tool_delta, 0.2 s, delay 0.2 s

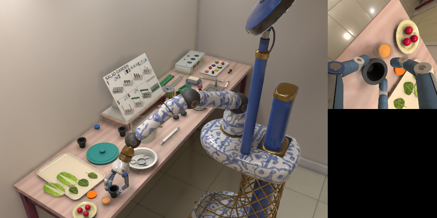R -245 1153 1086, -41 82 -39, -90 -28 35, 48, tips 0 -36 147, 22 13 145, -29 19 147. Base. Camera 2074, 0 55 84, 100 0 0

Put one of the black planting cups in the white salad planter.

R470519445494497509491t500502499i506503501m501495499 B500500500
